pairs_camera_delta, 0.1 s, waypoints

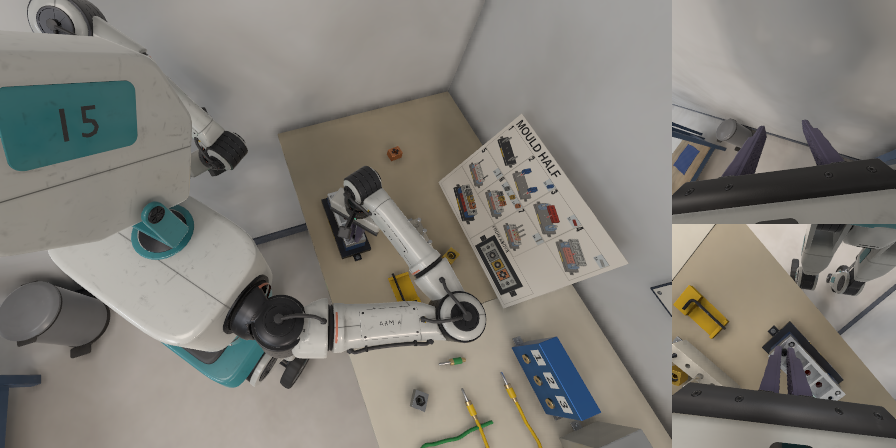R 52 31 886, 0 42 91, -84 -50 23, 11. L -378 -167 858, -62 -7 78, 68 -55 49, 67. Base. Camera 1780, 1 -42 -91

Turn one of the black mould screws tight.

R: position x=+0 y=+0 z=+0 rotation rx=-0.2 ry=+20.4 rz=+44.3 grip=-10 | L: position x=+1 y=+0 z=-1 rotation rx=+0.5 ry=+0.4 rz=+0.1 | base forward=+0 left=+0 turn_left=+0.0
